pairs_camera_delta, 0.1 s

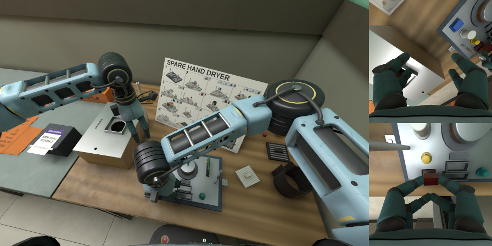R -67 220 472, 0 63 77, 99 13 -11, 20, tips 19 -17 129, 19 19 131, -19 5 125, -19 -4 125. L -166 17 517, 0 64 77, 50 67 -55, 78, tips 19 48 131, 19 -47 131, -19 -48 131, -19 48 131. Base. Camera 1393, 0 -63 -78

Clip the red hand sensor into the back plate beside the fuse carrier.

R: position x=-5 y=+12 z=+7 rotation rx=+0.0 ry=-0.4 rz=+0.5 grip=-15 thumb thumb_x=+0 thumb_y=+38 thumb_z=-25 index index_x=+0 index_y=-53 index_z=-53 middle middle_x=+0 middle_y=-37 middle_z=-37 ring ring_x=+0 ring_y=+37 ring_z=-36 | L: position x=+0 y=+0 z=+0 rotation rx=+0.0 ry=-0.1 rz=+0.1 grip=+1 thumb thumb_x=+0 thumb_y=+0 thumb_z=+0 index index_x=+0 index_y=+0 index_z=+0 middle middle_x=+0 middle_y=+0 middle_z=+0 ring ring_x=+0 ring_y=+0 ring_z=+0 | base forward=+0 left=+0 turn_left=+0.0
